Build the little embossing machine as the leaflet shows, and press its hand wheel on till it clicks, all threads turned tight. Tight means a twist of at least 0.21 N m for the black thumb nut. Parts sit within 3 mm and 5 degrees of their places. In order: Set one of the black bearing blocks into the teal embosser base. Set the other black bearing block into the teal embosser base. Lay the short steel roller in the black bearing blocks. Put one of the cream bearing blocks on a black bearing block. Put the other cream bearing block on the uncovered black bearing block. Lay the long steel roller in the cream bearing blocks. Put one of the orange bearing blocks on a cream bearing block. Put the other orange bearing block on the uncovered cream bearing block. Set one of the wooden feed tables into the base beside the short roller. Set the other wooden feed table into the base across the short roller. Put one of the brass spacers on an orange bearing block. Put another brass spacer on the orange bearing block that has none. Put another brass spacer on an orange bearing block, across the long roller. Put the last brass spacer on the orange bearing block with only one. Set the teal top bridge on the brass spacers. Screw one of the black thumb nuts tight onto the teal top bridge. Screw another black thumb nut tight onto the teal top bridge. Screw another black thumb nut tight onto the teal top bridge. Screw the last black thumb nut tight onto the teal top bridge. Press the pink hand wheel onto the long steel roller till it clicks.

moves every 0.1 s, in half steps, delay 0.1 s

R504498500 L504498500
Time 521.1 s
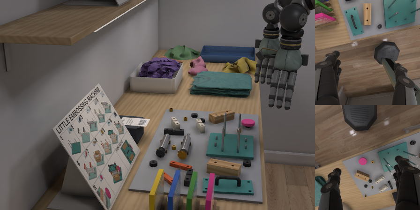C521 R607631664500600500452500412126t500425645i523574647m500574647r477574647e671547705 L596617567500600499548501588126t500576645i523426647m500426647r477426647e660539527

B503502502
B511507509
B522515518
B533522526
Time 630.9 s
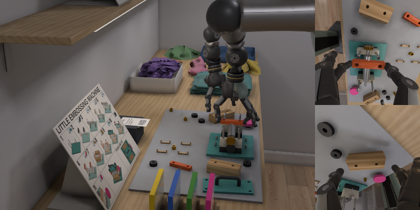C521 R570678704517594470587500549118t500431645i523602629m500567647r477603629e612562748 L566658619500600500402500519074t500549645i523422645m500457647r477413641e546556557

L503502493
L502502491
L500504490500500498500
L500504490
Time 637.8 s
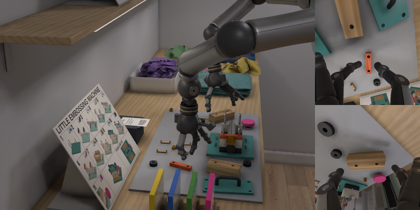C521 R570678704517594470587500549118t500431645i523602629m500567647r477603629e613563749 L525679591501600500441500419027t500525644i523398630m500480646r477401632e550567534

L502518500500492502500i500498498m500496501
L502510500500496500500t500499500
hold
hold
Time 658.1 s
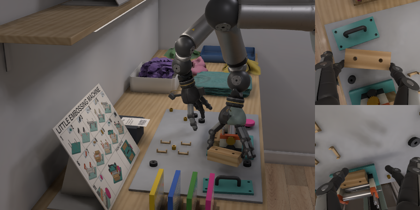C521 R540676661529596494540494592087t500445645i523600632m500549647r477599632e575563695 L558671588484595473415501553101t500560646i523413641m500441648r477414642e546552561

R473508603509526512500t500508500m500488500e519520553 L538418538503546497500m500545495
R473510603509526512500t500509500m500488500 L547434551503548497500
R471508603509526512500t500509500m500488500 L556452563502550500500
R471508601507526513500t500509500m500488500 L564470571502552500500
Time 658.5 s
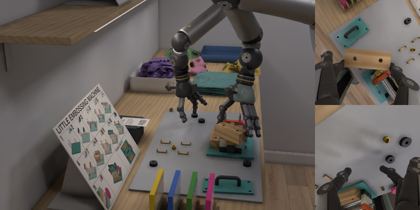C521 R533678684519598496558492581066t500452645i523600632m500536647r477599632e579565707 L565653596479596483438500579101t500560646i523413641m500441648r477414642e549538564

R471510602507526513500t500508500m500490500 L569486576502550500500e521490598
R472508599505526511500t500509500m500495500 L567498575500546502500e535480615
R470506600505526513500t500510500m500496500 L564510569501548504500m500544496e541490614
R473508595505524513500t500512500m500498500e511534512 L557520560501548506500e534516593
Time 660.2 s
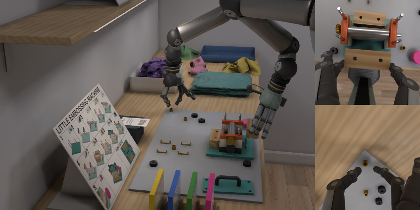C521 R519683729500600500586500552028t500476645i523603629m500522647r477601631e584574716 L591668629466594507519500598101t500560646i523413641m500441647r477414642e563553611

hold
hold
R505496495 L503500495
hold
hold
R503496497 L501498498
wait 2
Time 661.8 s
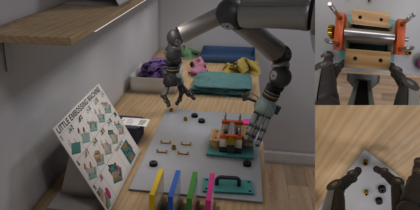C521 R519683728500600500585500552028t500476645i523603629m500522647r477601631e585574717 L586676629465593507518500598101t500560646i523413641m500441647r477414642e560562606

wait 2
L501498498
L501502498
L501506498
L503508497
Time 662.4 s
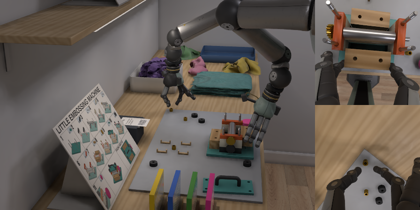C521 R519683728500600500585500552028t500476645i523603629m500522647r477601631e585574717 L586676630465593507518499598101t500560646i523413641m500441647r477414642e560563606

L503506497
L501508498e493516487
L502508500e492524481
L501508498e491526480
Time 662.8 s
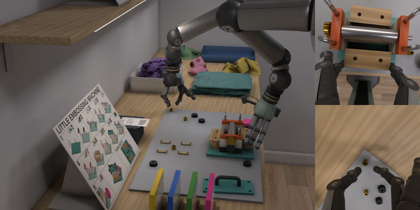C521 R519683728500600500585500552028t500476645i523603629m500522647r477601631e585574717 L587678630465593507518499598101t500560646i523413641m500441647r477414642e560565606

L501508498e494520485
L502508500
L502504500
hold
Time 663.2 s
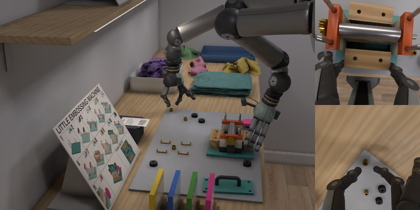C521 R519683728500600500585500552028t500476645i523603629m500522647r477601631e585574717 L586681630465593507518500598101t500560646i523413641m500441647r477414642e559570603

hold
R500502498 Lt500478501m500535499
R494508499 Lt500492501m500514501
R494516499 Lt500501500m500500501
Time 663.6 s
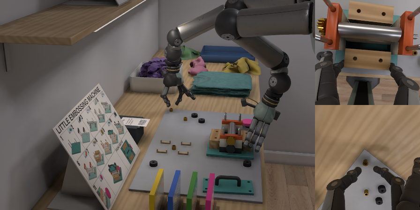C521 R518683729500600500586500552028t500476645i523603629m500522647r477601631e584574716 L586681630465593507518500598101t500560646i523413641m500441647r477414642e559570603

R496522499 Lm500499500
R500520498 Lt500501500
R503512497 Lt500501500
Lt500502500m500499500
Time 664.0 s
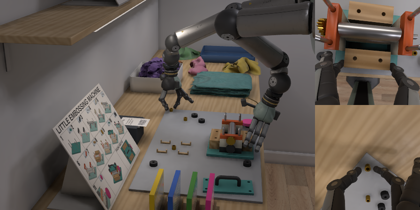C521 R517688729501600499585500552028t500476645i523603629m500522647r477601631e582581709 L586681630465593507518499598106t500562645i523413641m500438647r477414642e559570603

R507498496 L503496497t500507500i500496497m500495500r500495497
L507490496i500492494m500493500r500491494
L509480496i500491494m500495500
L515470494t500501500i500490492m500499500r500494496
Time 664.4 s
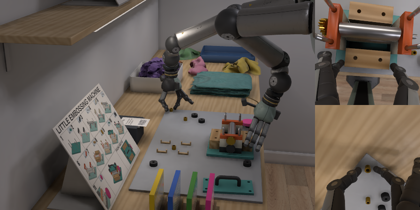C521 R517689729500600500585500552028t500476645i523603629m500522647r477601631e582582708 L587680629465593507518499598116t500567645i523410639m500434647r477410639e559570604

L517464494i500491493r500495496
L515470494
L511480495r500496497
Li500499499r500496497
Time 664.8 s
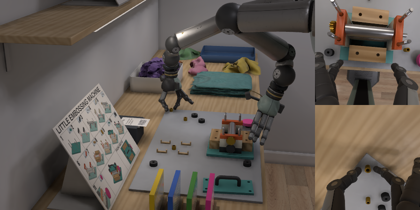C521 R517689729500600500585500552028t500476645i523603629m500522647r477601631e582582708 L590674629465593507518499598118t500568645i523399630m500433647r477405635e560566606

Lr500496497
Lr500496496
Li500498498r500496496
hold
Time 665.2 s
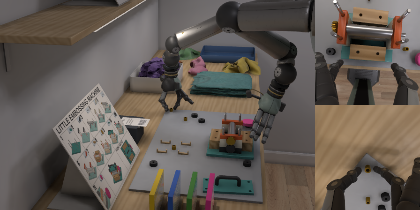C521 R517689729500600500585500552028t500476645i523603629m500522647r477601631e582582708 L590673629465593507518499598118t500568645i523399631m500433647r477401632e560565606

hold
hold
R508496498
hold
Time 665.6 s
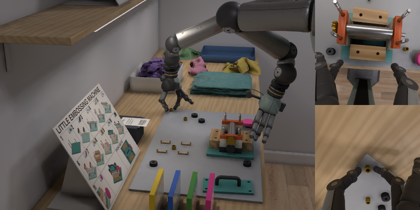C521 R517689729500600500585500552028t500476645i523603629m500522647r477601631e582582708 L590673629465593507518499598118t500568645i523399631m500433647r477398629e560565606

hold
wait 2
R505498497
R505500497
hold
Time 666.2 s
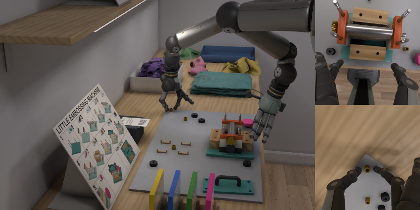C521 R517689729500600500585500552028t500476645i523603629m500522647r477601631e582581709 L590673629465593507518499598118t500568645i523399631m500433647r477398629e560565606

R505498497t500503500m500496500r500502498
Rt500504500m500495500
Rt500504500m500495500
Rt500504500m500494500r500502498
Rt500504500m500495500
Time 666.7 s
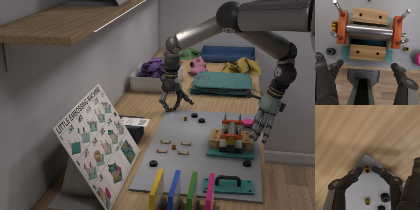C521 R517690729500600500585500552021t500479645i523603629m500518647r477600631e582582708 L590673629465593507518499598118t500568645i523399631m500433647r477398629e560565606

Rt500504500m500494500
Rt500504501m500495500
Rt500499500m500499499
Rt500503499i500499501m500494497r500502498
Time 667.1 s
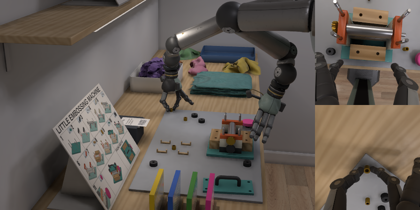C521 R517689729500600500585500552013t500483645i523603629m500513647r477600632e582582708 L590673629465593507518499598118t500568645i523399631m500433647r477398629e560565606

R505498497t500506497i500494505m500489495r500499501 L501498498
Rt500509497m500487495r500496504
R505498497t500508497i500494505r500493505
R505500497t500508497i500494505r500493505
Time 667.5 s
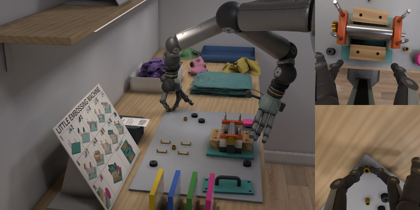C521 R517690729500600500585500552010t500483645i523599632m500511646r477598633e582582708 L590673629465593507518499598118t500568645i523399631m500433647r477398629e560565606

Ri500494505r500493505
Ri500493505r500493504
Ri500493504r500493504
Ri500495504r500494503
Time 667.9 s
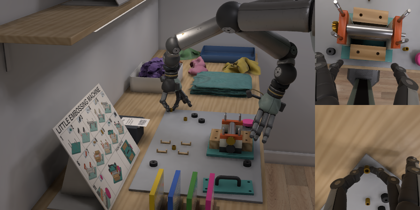C521 R517690729500600500585500552010t500484644i523593637m500511646r477591639e582582708 L590672629465593507518499598118t500568645i523399631m500433647r477398629e560565606

Ri500494504r500494503
Ri500494503r500494503
Ri500497501r500494503
hold
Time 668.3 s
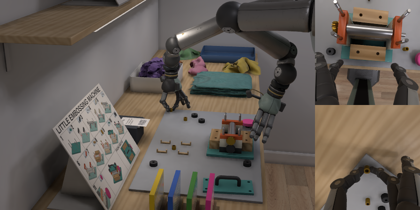C521 R517690729500600500585500552010t500484644i523583643m500511646r477581644e582582708 L590673629465593507518499598118t500568645i523399631m500433647r477398629e560565606

R505492497i500497501 L501490498500498500500t500497500i500498498m500502500e496484499
R505480497i500495502 L500476498501494498500t500494499m500505499e500458502
R505466497502498500500 L485456497503490495500t500491499m500508499e485438481
R507458496502494500500 L464436496504486493500t500490500m500510500e467428440
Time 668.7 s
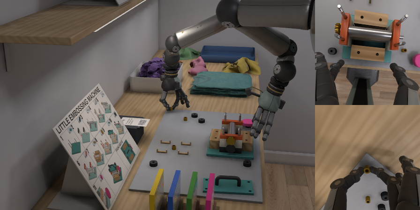C521 R517688729500600500585500552010t500484644i523580644m500512646r477578645e582581709 L590669629466594507515498599110t500564645i523400631m500437647r477398629e560561607

R510440489500488500500 L441434495504480491500t500492500m500511500e455432406
R516420480500480500500 L427450497504480491500t500494500m500511500e460448399
R525408465500476500500 L421466498506476490500t500494500m500511500
R537412448500474500500 L419476499507472488500t500494500m500511500
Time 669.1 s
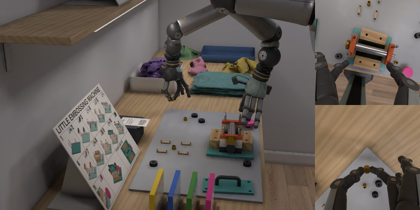C521 R518674727500600501579500561010t500484644i523579644m500512646r477578645e585568720 L576657629471596505501494600089t500556645i523400631m500449647r477398629e553547591

R545426440500474500500 L410482501505470486500t500493500m500512500
R544446436500474498500 L400488501505468486500t500492500m500512500e484506415
R545462432500470498500 L391496501505468486500t500491500m500512500e487520427
R545474430500468498500 L390502497504472489500t500491500m500512500e492518450
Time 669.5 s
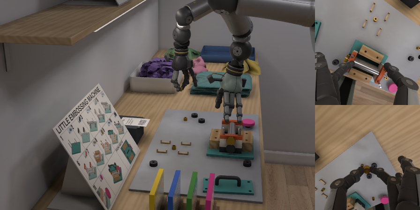C521 R527659714499600501565500576010t500484644i523579644m500512646r477578645e592554730 L556654629480598504476491597068t500549645i523400631m500463647r477398629e548545571

R549478423498466499500 L393508499504470489500t500491500m500512500
R558484414498466499500 L403514500504468489500t500492500m500507500
R563488409500466500500 L414522500502468489500t500491500m500505500
R564494407500470500500 L424530500502470489500t500489500m500504500
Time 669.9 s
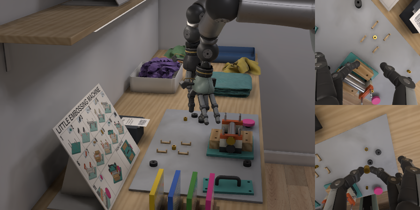C521 R538655697500600500543500590010t500484644i523579644m500512646r477578645e594549732 L533656629489599502454493588047t500539645i523400631m500474647r477398629e547549564

R561498410500470498500 L434542501500474492500t500488500
R561500410500468498500 L438556500501478494500m500501500
R558500414500466498500 L451568499501480494500t500493498i500499499m500512496r500502502
R551500422500464500500 L465574498501480494500t500498500i500498498m500501500r500499500
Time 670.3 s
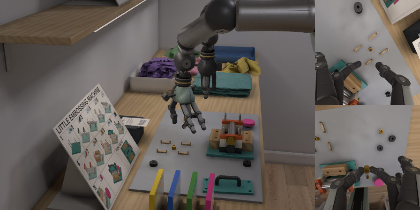C521 R550655679500600500524500597010t500484644i523579644m500512646r477578645e592548729 L520665629495600501439496579034t500529645i523400631m500477647r477398629e547558569

R547502429500468500500 L482564500499484496500t500496500
R546504434500476500500 L494546499500488498500t500494499i500498498m500504499r500501501
R543504438500486498500 L500528500500492500500t500497500i500496496m500497501r500501500
R543506438500492498500e474506459 L502518500500494500500t500499500r500499499
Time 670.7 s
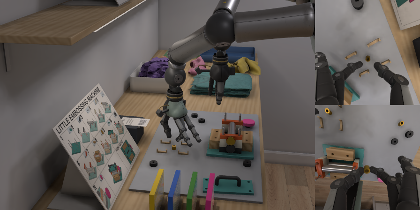C521 R561656662499600501500499600010t500484644i523579644m500512646r477578645e587548722 L514680629500600500429500571023t500524645i523401632m500482646r477399631e548568575

R535508449 L502510500i500496496m500495501r500497497
R523508466498498500500
R514506480498498500500 L504500499500500500500
R508506490500498500500
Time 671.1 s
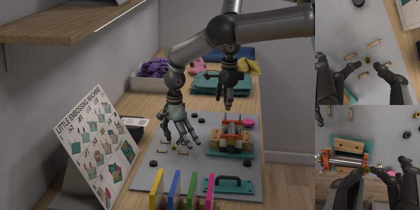C521 R567658652500600500497500600010t500484644i523579644m500512646r477578645e582550715 L514682629500600500428500569027t500523645i523401632m500478647r477400631e549571577

hold
R504500499
L501498498
hold
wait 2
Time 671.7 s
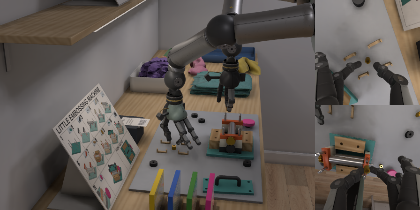C521 R568659652500600500496500600010t500484644i523579644m500512646r477578645e582550714 L514682629500600500428500569028t500523645i523401632m500478647r477400631e549571577

hold
R502500500
R498500500 L504498501
R498500500
R500500500
hold
